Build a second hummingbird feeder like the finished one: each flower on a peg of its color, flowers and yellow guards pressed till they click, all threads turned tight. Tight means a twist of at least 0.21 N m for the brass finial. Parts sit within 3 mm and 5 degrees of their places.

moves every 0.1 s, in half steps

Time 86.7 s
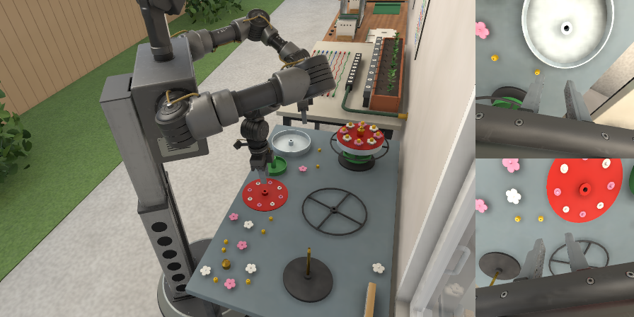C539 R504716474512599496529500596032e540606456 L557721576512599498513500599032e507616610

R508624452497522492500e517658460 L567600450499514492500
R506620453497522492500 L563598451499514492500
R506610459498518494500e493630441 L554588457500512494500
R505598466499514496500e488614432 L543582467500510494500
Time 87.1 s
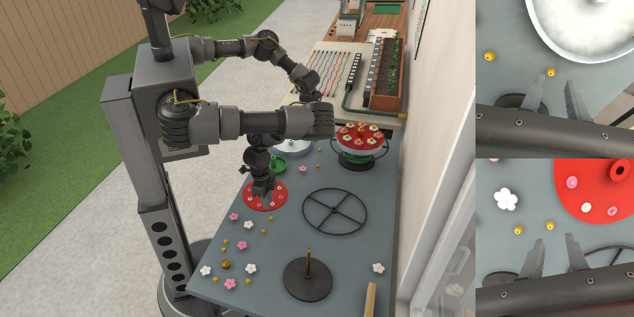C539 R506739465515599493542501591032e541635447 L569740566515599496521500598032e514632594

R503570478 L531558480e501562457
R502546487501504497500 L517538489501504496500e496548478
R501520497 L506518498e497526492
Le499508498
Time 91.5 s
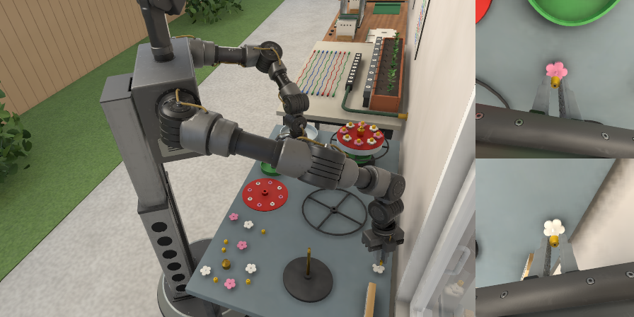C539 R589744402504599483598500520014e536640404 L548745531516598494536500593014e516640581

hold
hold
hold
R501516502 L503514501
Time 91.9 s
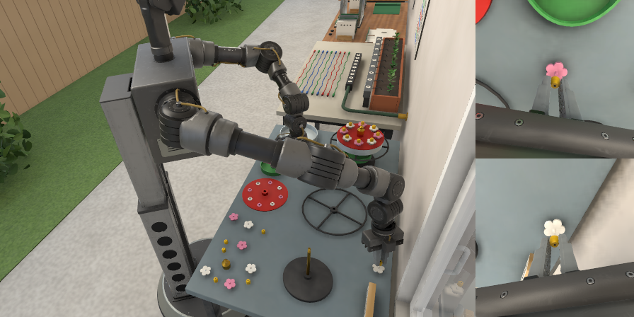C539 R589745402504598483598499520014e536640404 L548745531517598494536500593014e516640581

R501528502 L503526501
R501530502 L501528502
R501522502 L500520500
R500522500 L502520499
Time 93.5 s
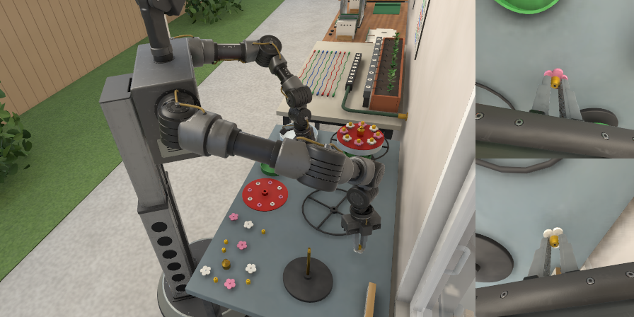C539 R574743420503598483599499514014e536637401 L553740538515598490558499582014e516635584

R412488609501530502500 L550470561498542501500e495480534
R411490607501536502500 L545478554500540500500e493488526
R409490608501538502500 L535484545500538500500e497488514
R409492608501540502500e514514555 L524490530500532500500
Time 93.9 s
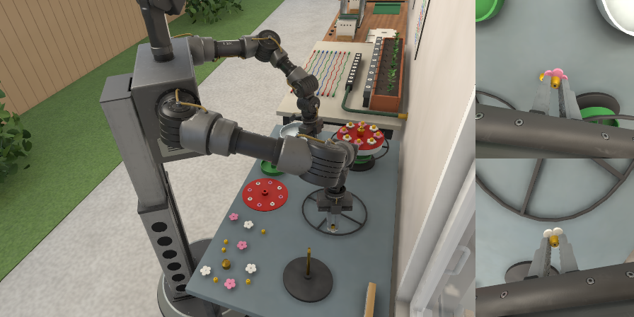C539 R557740441499599483599499490014e537639405 L562736548511598486578500563014e516631589

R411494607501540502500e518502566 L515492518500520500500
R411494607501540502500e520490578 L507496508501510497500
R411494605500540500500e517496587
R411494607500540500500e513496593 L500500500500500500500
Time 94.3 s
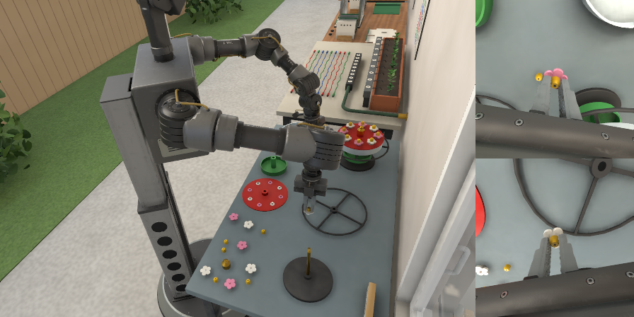C539 R540739462494599484593499463014e541638420 L563736550511598486582499558014e516630590

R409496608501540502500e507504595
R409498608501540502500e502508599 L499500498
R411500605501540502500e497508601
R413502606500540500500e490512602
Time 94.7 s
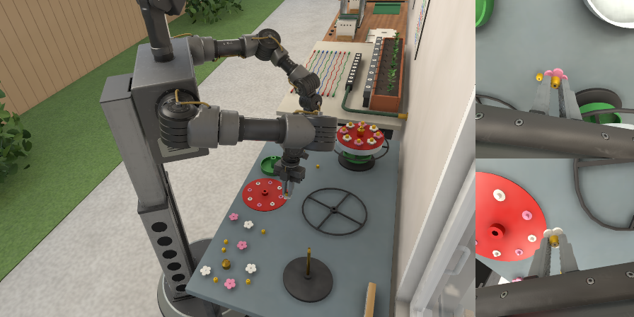C539 R522739483490599486580500440014e541639439 L563736549510598486582500558014e516630589

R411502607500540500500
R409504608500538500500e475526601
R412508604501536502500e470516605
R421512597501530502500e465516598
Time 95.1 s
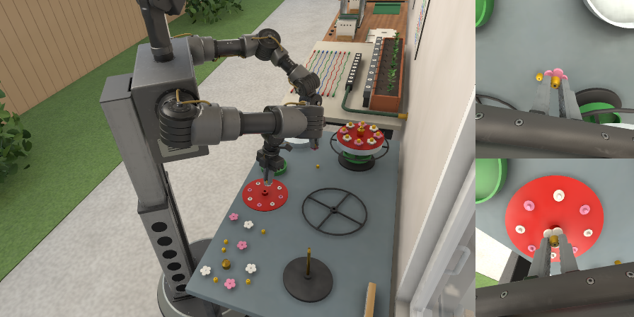C539 R505740503486598489562500422014e537643460 L563736549510598486582500558014e516630589

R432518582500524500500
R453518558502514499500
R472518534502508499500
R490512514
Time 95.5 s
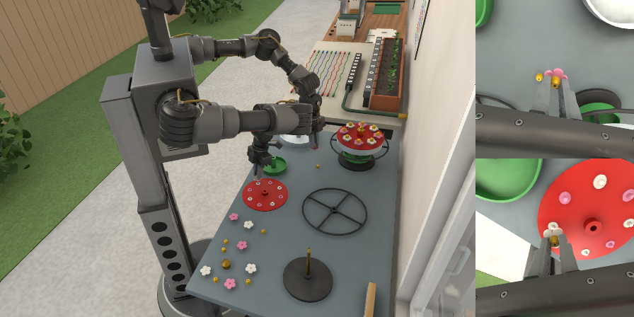C539 R496744514486599491555500416014e531648472 L563736549510598486582500558014e516630589

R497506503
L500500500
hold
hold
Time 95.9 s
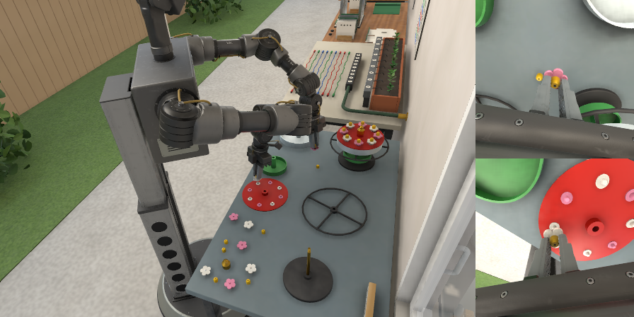C539 R496744514486599491555500416014e530648473 L563736549510598486582500558014e516630589

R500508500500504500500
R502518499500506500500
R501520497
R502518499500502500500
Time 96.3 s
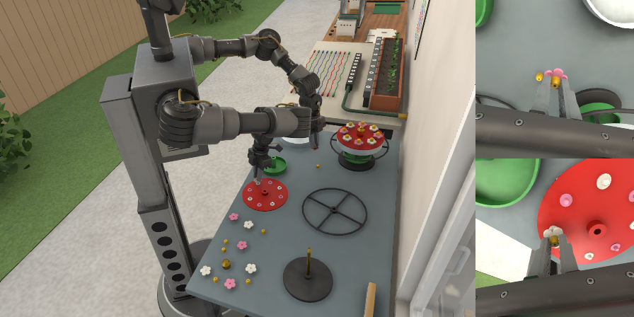C539 R496747514485599491552500415014e530650472 L563736549510598486582500558014e516630589

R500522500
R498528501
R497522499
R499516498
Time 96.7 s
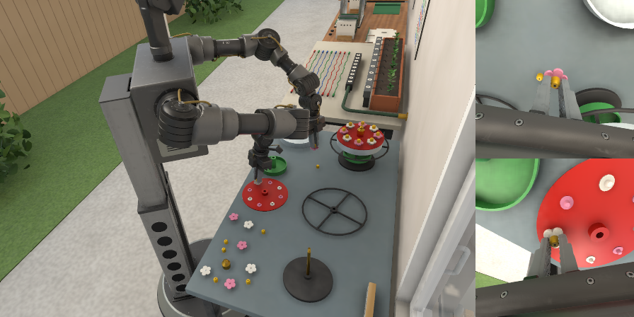C539 R496749514485599491552500415014e529652472 L563735549511598486582500558014e516630589

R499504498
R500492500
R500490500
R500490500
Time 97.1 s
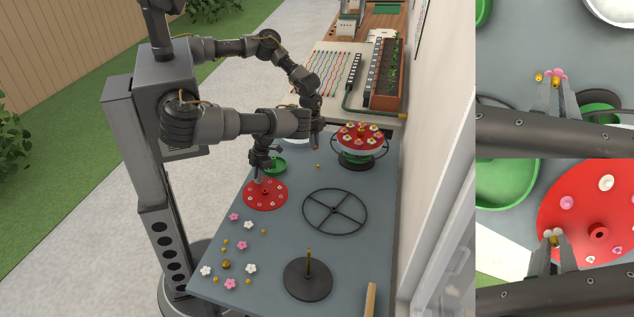C539 R496748514485598491552500415014e529652472 L563736549510598486582500558014e516630589

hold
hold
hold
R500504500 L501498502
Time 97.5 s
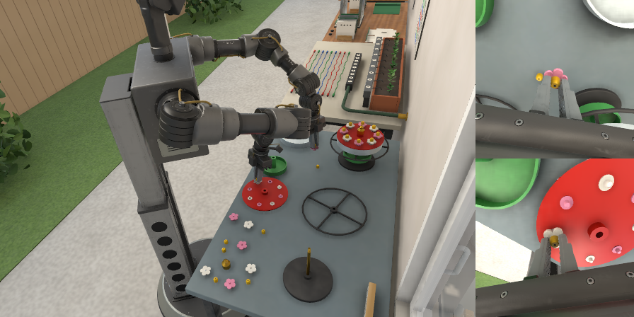C539 R496748514485599491552500415014e529651472 L563736549510598486582500558014e516630589

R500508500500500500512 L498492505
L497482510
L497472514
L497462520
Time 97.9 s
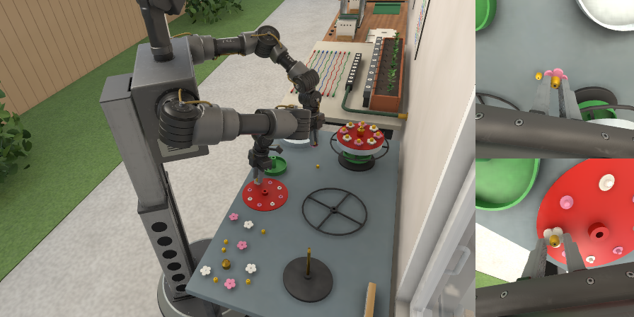C539 R496749514485599492552501415026e529652472 L563733551510598486582500558014e515628592

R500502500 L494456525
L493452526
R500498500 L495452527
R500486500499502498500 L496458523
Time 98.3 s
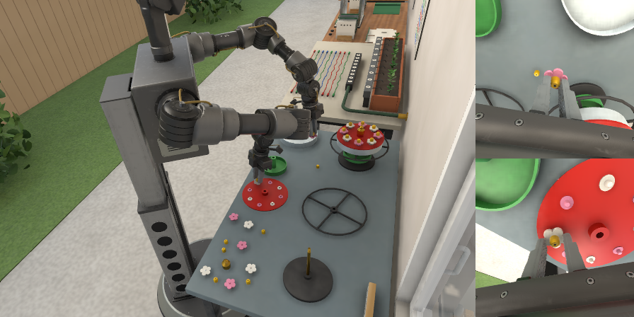C539 R496749514485599491552500415026e529652472 L562724556511598486582499558014e513621598

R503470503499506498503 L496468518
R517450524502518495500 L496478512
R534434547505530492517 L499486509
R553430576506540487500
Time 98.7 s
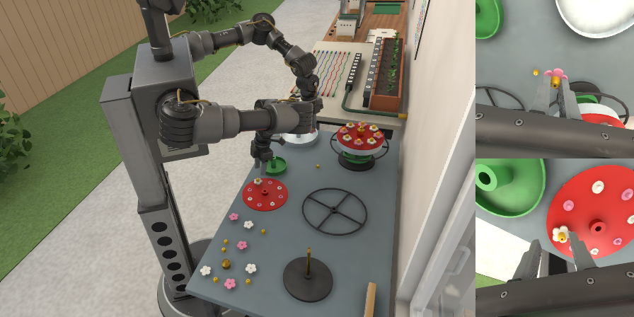C539 R501738520489599496539500408043e531646473 L561719559510598486582500558014e512617601

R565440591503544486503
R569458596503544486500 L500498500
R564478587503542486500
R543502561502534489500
